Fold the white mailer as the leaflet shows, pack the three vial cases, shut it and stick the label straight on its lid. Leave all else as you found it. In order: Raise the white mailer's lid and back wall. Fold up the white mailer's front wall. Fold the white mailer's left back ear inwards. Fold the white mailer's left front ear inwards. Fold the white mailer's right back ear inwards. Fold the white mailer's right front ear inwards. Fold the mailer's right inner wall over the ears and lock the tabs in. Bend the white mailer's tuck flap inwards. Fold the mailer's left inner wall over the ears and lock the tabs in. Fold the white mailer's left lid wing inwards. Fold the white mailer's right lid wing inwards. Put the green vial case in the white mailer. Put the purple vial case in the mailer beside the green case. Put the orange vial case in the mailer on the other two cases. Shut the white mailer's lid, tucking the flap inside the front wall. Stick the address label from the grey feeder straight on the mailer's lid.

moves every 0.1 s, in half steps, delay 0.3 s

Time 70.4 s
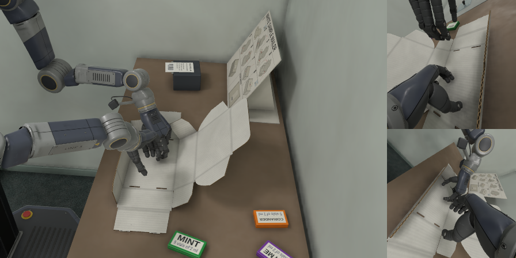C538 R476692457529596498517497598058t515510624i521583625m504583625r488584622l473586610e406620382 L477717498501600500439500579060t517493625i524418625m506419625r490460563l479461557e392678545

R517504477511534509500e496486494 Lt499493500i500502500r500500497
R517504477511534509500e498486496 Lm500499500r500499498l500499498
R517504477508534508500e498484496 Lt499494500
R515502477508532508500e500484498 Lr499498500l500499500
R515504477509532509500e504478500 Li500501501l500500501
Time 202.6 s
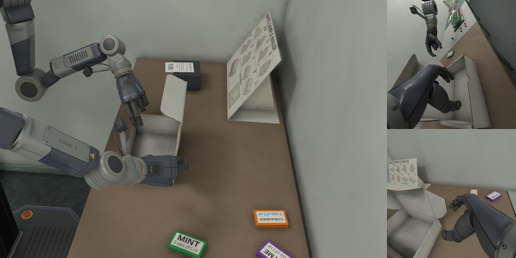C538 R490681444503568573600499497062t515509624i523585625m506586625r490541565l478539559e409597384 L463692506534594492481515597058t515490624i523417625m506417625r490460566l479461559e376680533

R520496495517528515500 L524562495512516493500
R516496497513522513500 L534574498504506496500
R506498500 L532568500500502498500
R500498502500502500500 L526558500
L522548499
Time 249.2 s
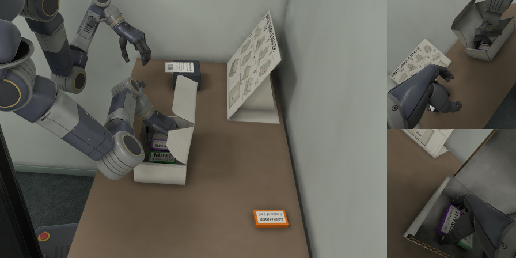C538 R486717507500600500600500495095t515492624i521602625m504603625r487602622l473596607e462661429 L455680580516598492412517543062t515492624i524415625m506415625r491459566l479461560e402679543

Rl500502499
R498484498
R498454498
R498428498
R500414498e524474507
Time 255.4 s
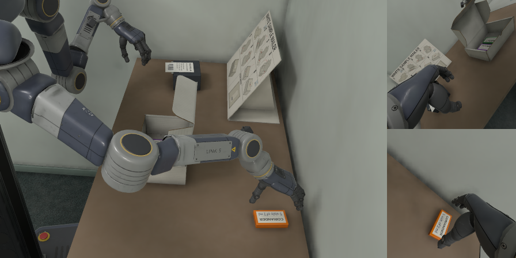C538 R564702434500600500600500504096t515487623i521606624m504606625r487607622l472604602e475628390 L455680580516598493412517543062t515492624i524415625m506415625r491459566l479461560e402680543

R496542498
R498532500e503512518
R498528500
R498514498
R496504500
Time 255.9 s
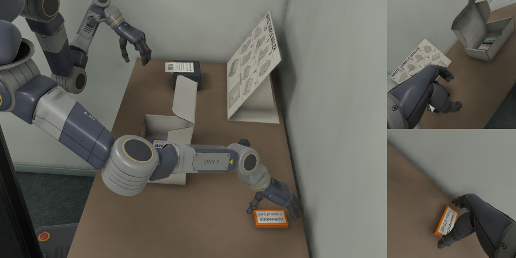C538 R563715434500600500600500504096t515487623i521606624m504606625r487607622l472604602e474635394 L455680580516598493412517543062t515492624i524415625m506415625r491459566l479461560e402680543

hold
hold
Rt500504501i500496501m500496500r500496500l500497502
Rt500512502i500488502m500488500r500488500l500491505
Rt500515501i500487501
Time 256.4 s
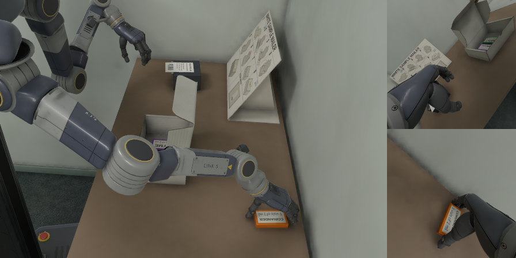C538 R563718434500600500600500504096t515488623i521606624m504606625r487606622l472604602e474636395 L455680580516598493412517543062t515492624i524415625m506415625r491459566l479461560e402680543

Rt500506500i500490500m500489500r500490500l501492504
Rt500502501i500501500m500501500r500501500l500498501
Rt499508502i500499501m501500500r501500500
Rt499517502i500496501r501500500
Rt499517502i500493501m500497500
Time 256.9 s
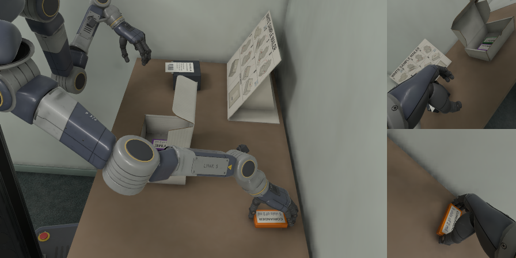C538 R563718434500600500600500504088t516494624i521597625m504597625r487597622l472594608e474636395 L455680580516598493412517543062t515492624i524415625m506415625r491459566l479461560e402680543

Ri499492501m500495500
Rt500513501i499491501r500497501l500499500
Rm500494500
Rt500514501
hold
R498490498
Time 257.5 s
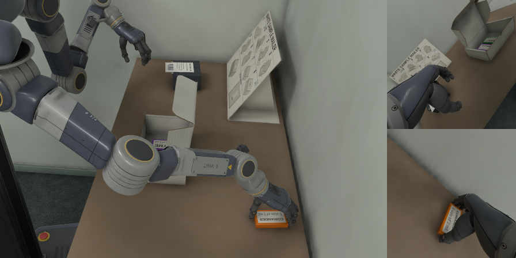C538 R563718434500600500600500504086t515497625i521597625m504598625r487598622l472594607e474636395 L455680580516598493412517543062t515492624i524415625m506415625r491459566l479461560e402680543

R498456500
R498418500
R488402499e500450462
R474410502i500493502r500499500e496450460
R444438505500502500500e483470455
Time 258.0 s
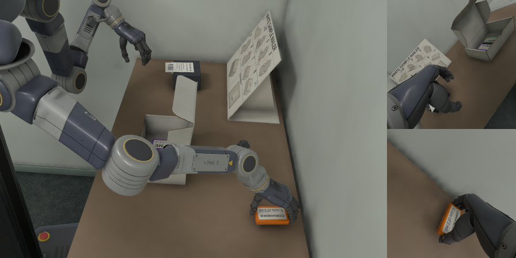C538 R563706434500600500600500504086t515497625i521597625m504598625r487598622l472594607e474632391 L455680580516598493412517543062t515492624i524415625m506415625r491459566l479461560e402680543

R416468507e471488450
R404488508e465496450
R400496508500502502500e463504456
R400500508500502502500e464508462
R400502510e464510466
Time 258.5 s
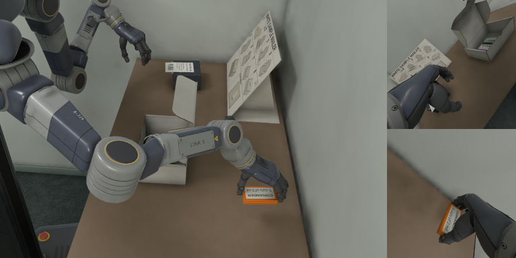C538 R544694435501600500600499503086t515497625i521598626m504598625r487598622l472594607e468624377 L455680580516598492412517543062t515492624i524415625m506415625r491459566l479461560e402680543

R400502510500502502500e466512472
R400500510e466514474
R400500510500502500500e467516478
R400502510e469514482
R400500510500502502500e471514484
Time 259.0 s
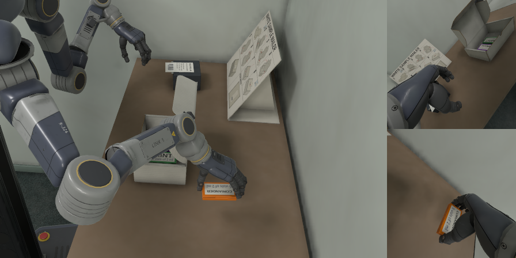C538 R520694437500600500600500501086t515497625i521598626m504598625r487598622l472594607e457627368 L455680580516598493412517543062t515492624i524415625m506415625r491459566l479461560e402680543

R400500510e471520488
R400500508500502502500e473520490
R402500508e478518493
R402500510e482520499
R403500512500502500500e486526505
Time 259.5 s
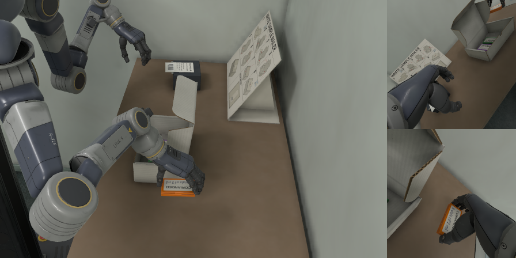C538 R493694440500600500600500499086t515497625i521598626m504598625r487598622l472594607e449632363 L455680580516598492412517543062t515492624i524415625m506415625r491459566l479461560e402680543

R407500522e499538522
R418500537500502502500
R448500565
R479500587
R496500596498502500500
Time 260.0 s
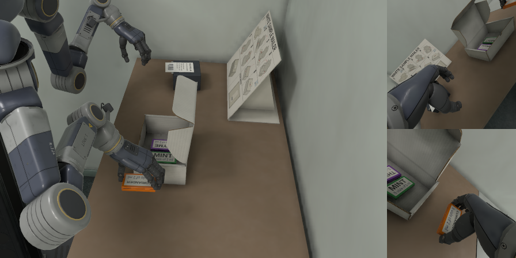C538 R468694445501600501600499497086t515497625i521598626m504598625r487598622l472594607e447642367 L455680580516598493412517543062t515492624i524415625m506415625r491459566l479461560e402680543

R502500598e525570619
R502500598e519550613
R502500596e515538609
R502500596e514524605
R502498596502500500500e518510603
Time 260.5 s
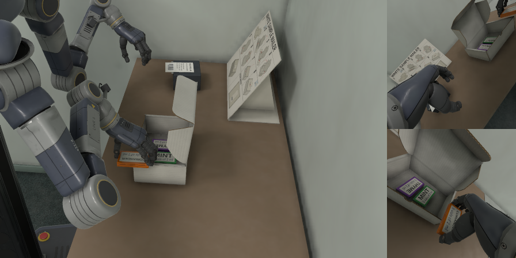C538 R466694474500600499600500496086t515497625i521598626m504598625r487598622l472594607e454663398 L455680580516598493412517543062t515492624i524415625m506415625r491459566l479461560e402679543

R502498598e520496599
R504498592e518488591
R501498556
R499498518
hold
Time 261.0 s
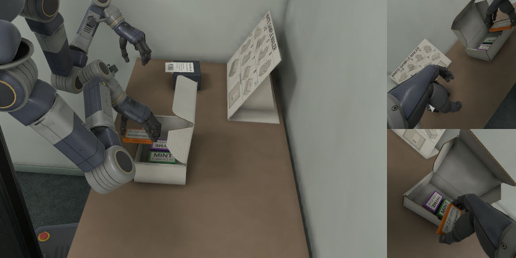C538 R467695497500600499600500495086t515497625i521598626m504598625r487598622l472594607e459665426 L455680580516598493412517543062t515492624i524415625m506415625r491459566l479461560e402680543

hold
hold
R498498498
R516500497
R550502493
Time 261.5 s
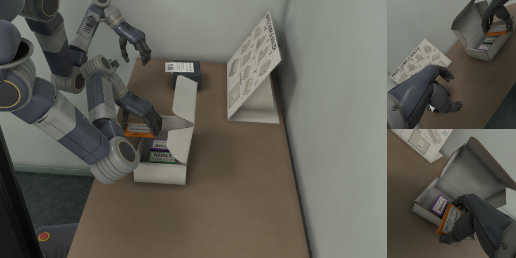C538 R467695500500600500600500496086t515497625i521598626m504598625r487598622l472594607e459664428 L455680580516598492412517543062t515492624i524415625m506415625r491459566l479461560e402680543

R572506492t501514502i501492501m499496501
R578508491e519484479
R560522494
R532544496
R508558498
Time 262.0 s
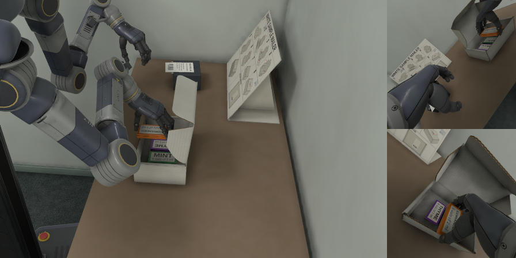C538 R481696499500600500600500496086t516497625i522598626m504598626r487598622l472594607e462662424 L455680580516598492412517543062t515492624i524415625m506415625r491459566l479461560e402680543

R500556498
R498546498e490508497
R498534498
R498522498
R498508498
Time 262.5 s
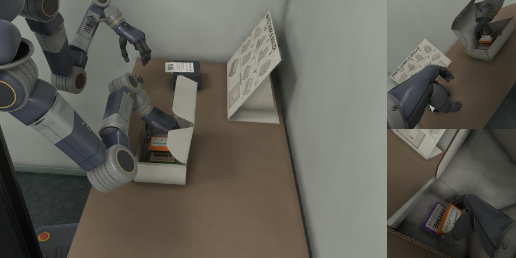C538 R485710499500600500600500496086t516497625i522598626m504598626r487598622l472594607e459665421 L455680580516598492412518543062t515492624i524415625m506415625r491459566l479461560e402680543

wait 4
Rt499514501i500492501m501495500
R500498496
hold
hold
hold
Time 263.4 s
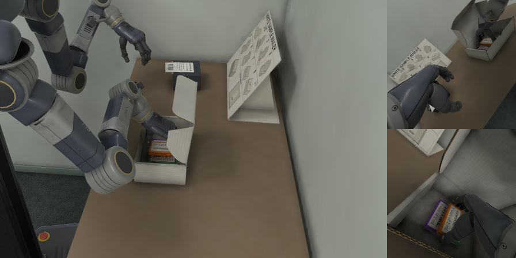C538 R486713499500600500600500496086t516497625i522597626m504598626r487598622l472594607e458665421 L455680580516598492412517543062t515492624i524415625m506415625r491459566l479461560e402680543

Rt500507501i500496501m500498500r500499500
Rt501500500i500500501m500500501r499500500
Rt500499500i500502500m500502500r500502500l500502500
Rt500497500i500502500m500503500r500503500
Rt500497500i500503500m500504500r500504500
Rm500502500r500503500l500503499
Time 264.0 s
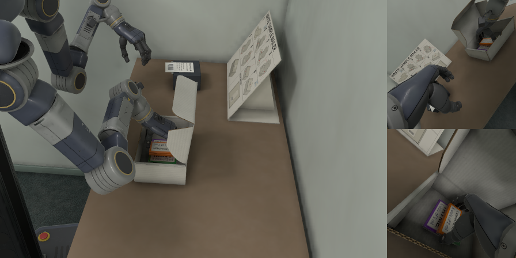C538 R486713498500600500600500496089t516495624i522599626m504599626r487599622l472594607e458665420 L455680580516598492412517543062t515492624i524415625m506415625r491459566l479461560e402680543

Rt500498500m500501500l500506497
Rt499499500l500508496
Rt499499500i499501500m500501499l500505497
Rl500503499
R498484498
R498460498
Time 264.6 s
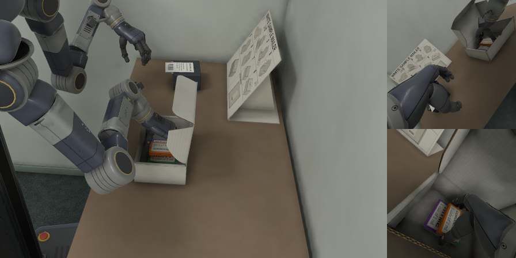C538 R486713498500600500600500496096t516491624i522602625m504602626r487603622l472602604e458665420 L455680580516598492412517543062t515492624i524415625m506415625r491459566l479461560e402680543

R498438498
R496424498l500501500e525478513
R478432499r500501500e521480517
R446456501e503496520
R424474503e491508525
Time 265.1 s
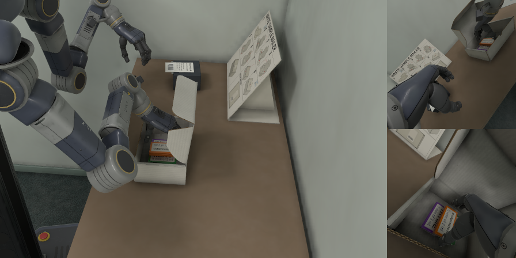C538 R485703498500600500600500496096t515491624i521602626m504603625r487603622l472601604e461663422 L455680580516598492412517543062t515492624i524415625m506415625r491459566l479461560e402680543

R414484503e488510529
R434490500
R470494498
hold
R500500498
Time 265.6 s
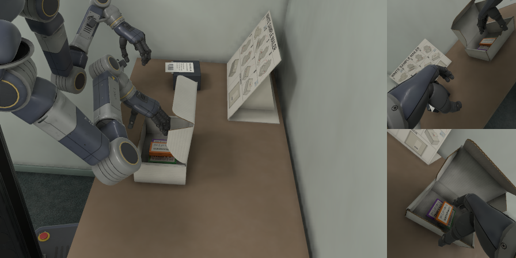C538 R468693499500600500600500496096t515491624i521602626m504603625r487604622l472602603e460664428 L455680580516598492412518543062t515492624i524415625m506415625r491459566l479461560e402680543

hold
hold
hold
R498500498
R498500498
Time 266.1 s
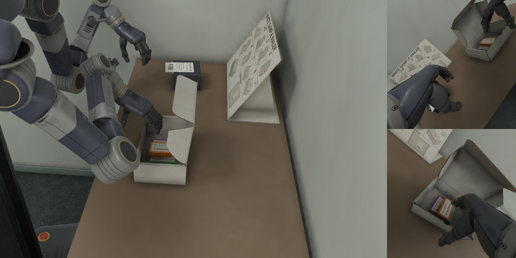C538 R467693499500600500600500496096t515491624i521602626m504603625r487604622l472602603e460664428 L455680580516598492412517543062t515492624i524415625m506415625r491459566l479461560e402680543

hold
R498500498
hold
R498498492t500499499i500502499m500502500r500501500l500501499 L500498492500498500500
R496496462500498496500 L502498468498488502500
R492494428500494492500 L504500442494476504500
R491492410499494490500t500499500e489504413 L506500426494472504500
R490490408499494490500e492490408 L505500424494472504500
R491492412500494492500e496480406 L506500428494470504500
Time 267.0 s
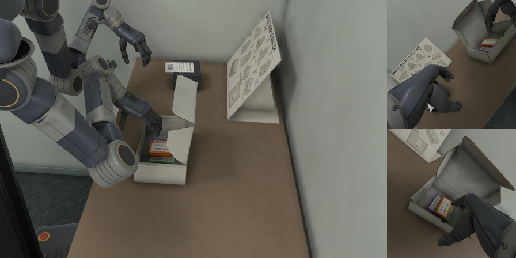C538 R466692492503600500600497498096t515490623i521600626m504604625r487604622l472603603e458665420 L456680574515599492408517534062t515492624i524415625m506415625r491459566l479461560e400681537

R493492414500494492500e500466404 L506502432492470504500
R493492414499494490500e504452402 L506502432492470504500
R491494418500494492500 L506502430494472504500
R493498448498496496500 L504502428494472502500
R495498482 L504500434494472502500
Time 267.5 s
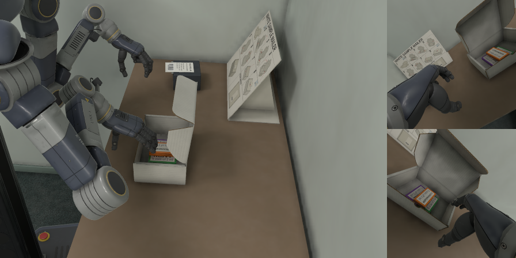C538 R465690468512599501599488504096t515490623i521599626m504605625r487604622l472603602e457658394 L458681554513599489401513506062t515492624i524415625m506415625r491459566l479461560e388681518

L502500462496484502500
hold
L500500502498500500500
hold
hold
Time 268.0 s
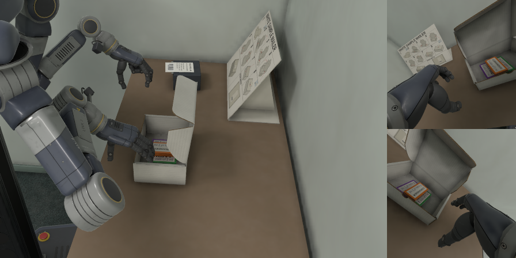C538 R464690461514599501599486506096t515490623i521599626m504605625r487604622l472603602e457653386 L459681541512599488401511488062t515492624i524415625m506415625r491459566l479461560e376677509

hold
B497506496
R498500500 B493516488
B488527480
B484537474
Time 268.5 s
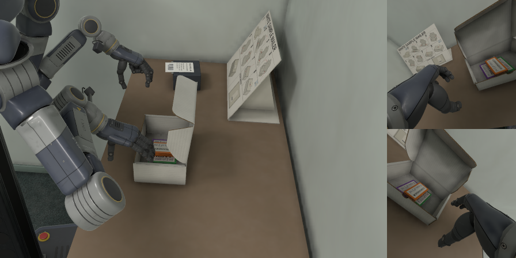C538 R464690461514599501599486505096t515490623i521599626m504605625r487604622l472603602e456653387 L459681541512599488401510489062t515492624i524415625m506415625r491459566l479461560e376678510

B480546468
B478553462
B477556459
B476558458
B476558459
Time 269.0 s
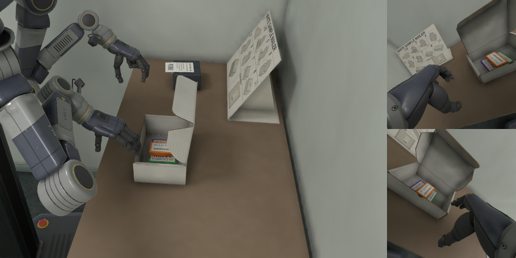C538 R450690473514599499599486495096t515490623i521599626m504605625r487604622l472603602e435653400 L454681552511598486401511499062t515492624i524415625m506415625r491459566l479461560e368678531

B477556460
B479551463
B481544468
B485535475
B489525482
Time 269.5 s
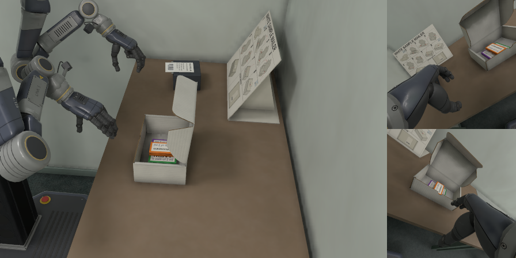C538 R433690492514599497597486479096t515490623i521599626m504605625r487604622l472603602e406653421 L449681570509598484402511514062t515492624i524415625m506415625r491459566l479461560e361678562

B493514489
hold
hold
hold
hold
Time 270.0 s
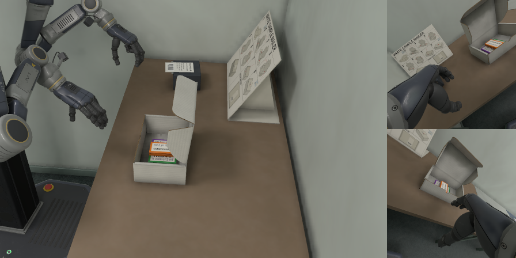C538 R427690500513599496595486474096t515490623i521599626m504605625r487604622l472603602e396653431 L448681577508598484403511520062t515492624i524415625m506415625r491459566l479461560e360678574

hold
hold
hold
hold
hold
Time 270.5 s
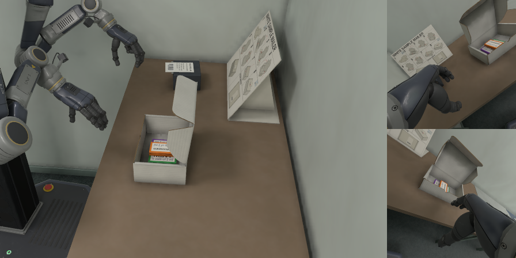C538 R427690499513599496595486474096t515490623i521599626m504605625r487604622l472603602e396653431 L448681576507598484403511520062t515492624i524415625m506415625r491459566l479461560e360678574

hold
Lt500504501i499495501m500498501r499501502
Lt500510501i498491501m499491501r499502518l501502510
Lt500516500i498484500m498484501r497481547l500495533
Lt500516498i498485498m498482499r496447553l496466547
Lr498434535l491438533
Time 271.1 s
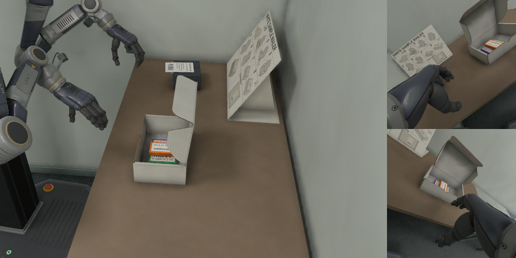C538 R427690499513599496595486474096t515490623i521599626m504605625r487604622l472603602e396653431 L448681576507598484403511520067t515494625i524412626m506413626r490460567l479461560e360678574

Ll492444511
Ll498468495
Lr500493498l501489495
R510490493500496500500 L507500490498498500500t500489501i500507501m500507500r500505499l501515504
R539470476500484502500 L532504460496492504500t500484501i500512501m500512500r500511499l500504502
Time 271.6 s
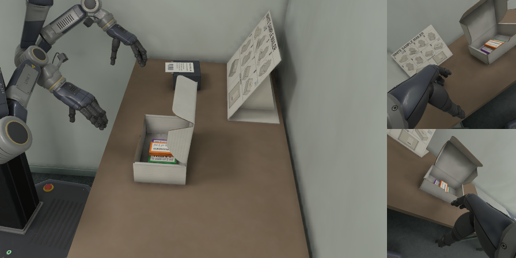C538 R427690499513599496595486474096t515490623i521599626m504605625r487604622l472603602e396653431 L448681576507598484403511520096t515512623i521395624m504394625r487397623l471404607e360678574

R562454460500476504500 L554508433496488508500t500485501i500511500m500512500r500512500l500504502
R571446456500472504500 L561508422494488508500t500488500i500507499m500512500r500512500l500504501
R571444456500472504500e466410438 L562506424494488508500t500487500i500508499m500512500r500513500l500511502
R569444456502472502500e465408450 L560506426494486508500t500494500i500511500m500512500r500512500
R568440460502474502500 L560506426492486506500t500495500i500511500m500510500r500505500l500506500
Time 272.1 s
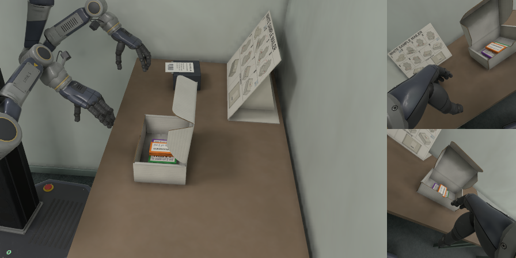C538 R437683493511599498598488486096t515490623i521599626m504605625r487604622l472603602e392639419 L457682566504598482401507514075t515496624i521408626m504406625r487406621l472406607e369681582

R564434468500480502500 L560508426492486506500t500497500i500505500m500505500r500505500l500503500
R559426482 L558510424492486506500i500504500m500503500r500503500
R550418499502504500500e538446504 L552516425494488506500t500496500i500503500
R543412511502514502500e557444515 L538528428494492504500t500499500i500502500
R541412520500518502500e570446528 L518542433496494502500
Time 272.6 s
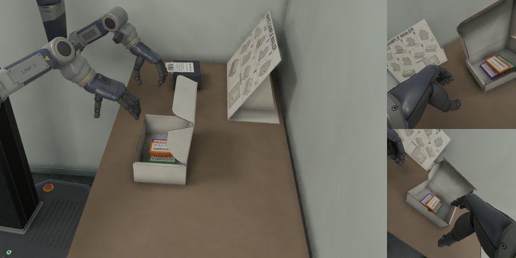C538 R456666483509600500599491508096t515490623i521599626m504605625r487604622l472603602e389618411 L474685545499597477400499501051t515486624i521420625m504421625r487420621l472419609e395680589

R551426521498514506500e572450536 L501544448e506498494
R573456522499510514500e575464546 L494526474e498500500
R591484521501506520500e577480553 Le496500498
R599502520501502522500e576490564
R601508516501500524500e570496566
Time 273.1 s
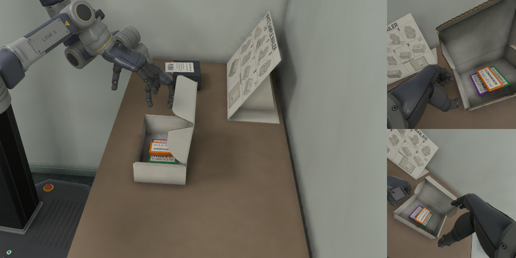C538 R471644486505600500600495497096t515490623i521599626m504605625r487604622l472603602e407604419 L480694527497597475400496496048t515485624i521422626m505421625r488421622l472419609e403679587

R599510514501500524500e571498578
R583510513499500520500e561498576
R545508507e533500544
hold
R496500496500500498500
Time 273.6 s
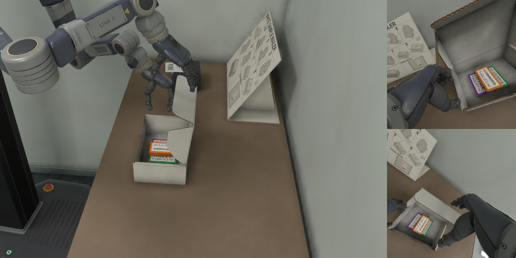C538 R499645491479598501598521496096t515490623i521599626m504605625r487604622l472603602e426602438 L480694527497597474400496496048t515485624i521422626m505421625r488421622l472419609e403679587

hold
R498500500
hold
hold
R498500502 L500498500
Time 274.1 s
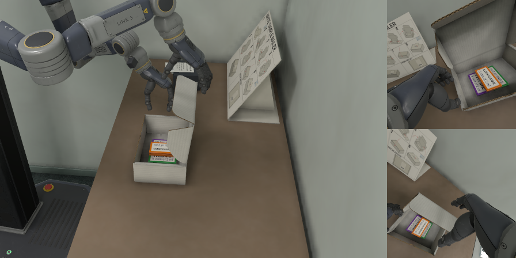C538 R500646491479598501598521496096t515490623i521599626m504605625r487604622l472603602e427602439 L480694527497597474400496496048t515485624i521422626m505421625r488421622l472419609e402678587

R498500502 L500498500
hold
hold
R496498502 L498510498
L496522494500502500500
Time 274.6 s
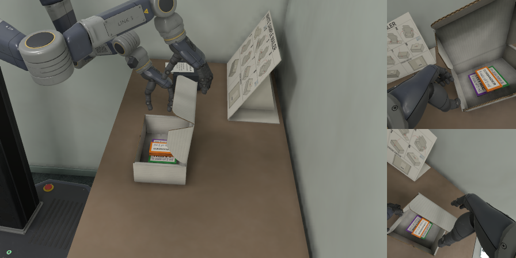C538 R501646491479598501598521496096t515490623i521599626m504605625r487604622l472603602e427602440 L481694527497597474400496496048t515485624i521422626m505421625r488421622l472419609e402678587

L496524496
R498498500 L498518500
hold
hold
Li500499500
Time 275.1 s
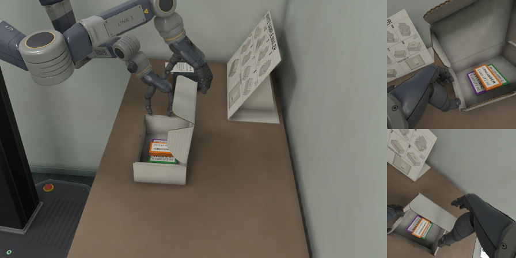C538 R500646492479598501598521496096t515490623i521599626m504605625r487604622l472603602e427602440 L481698526497597474400496497048t515485624i521423625m505421625r488421622l472419609e400679587

hold
L496506500
L496510500i500498500
L496514500
L496518500
L496520500i500498501
L496522500
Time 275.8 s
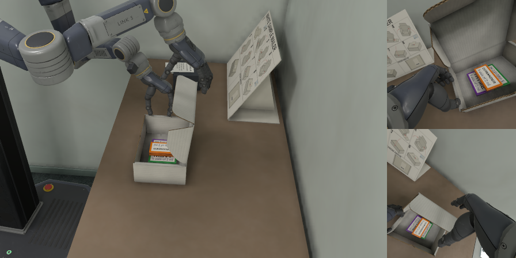C538 R500646492479598501598521496096t515490623i521599626m504605625r487604622l472603602e427602440 L481699526498596474400497497048t515485624i521423625m505421625r488421622l472419609e400679587

Li499497501
hold
hold
R494532500 Li499496501
R488564501 L496524502t499499500i499495501
R486576501
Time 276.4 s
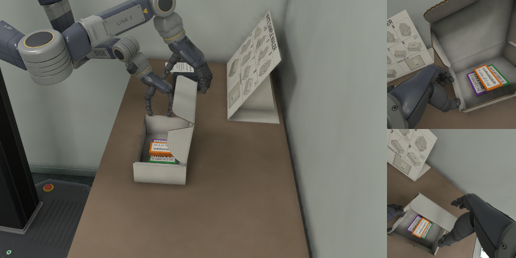C538 R500646492479598501598521496096t515490623i521599626m504605625r487604622l472603602e427602440 L481699526499596473400498497048t515485624i521423625m505421625r488421622l472419609e400679587

R484572501e491532489
R466554502
R446536503 Li499494500
R432524504i501505498 Li499493500
R428524504i501506498e472512470 Lt499498500
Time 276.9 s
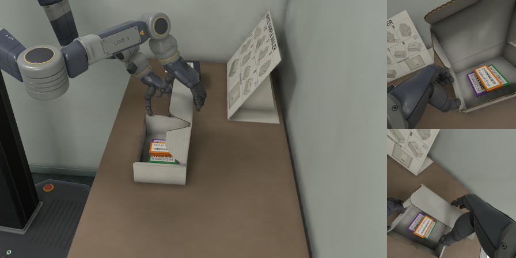C538 R495663492479598501598521496096t515490623i521600626m504605625r487604622l472603602e424611436 L481699526499596473400498497048t515486624i521424625m505421625r488421622l472419609e400680587

R430526504i501506498e474506473 L496522500i500493501
R438526504i500505498
R462518502i500504499 Li500493501
Lt499498501
Rm499498500 Li500492501
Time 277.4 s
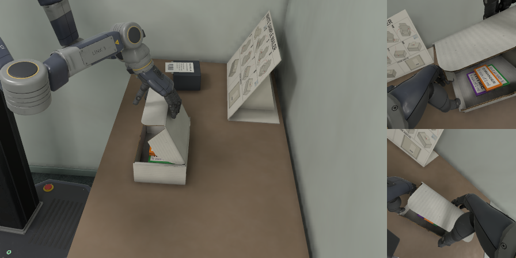C538 R475671493480598501598520496096t515490623i521605624m504606625r487604622l472603602e417615428 L481699526499596473400498497048t515485624i521423625m505421625r488421622l472419609e400679587

Ri500498501m499497501
R500502502500502500500t500507501i500491502m500498501r501497500l500499501
R490512501500502494500t500515501i500483502m500499501r501489500l500493504 L496524500
R480522501499500486500i500496501r500489500
R476524501499500484500t500511500i500504499r500489500
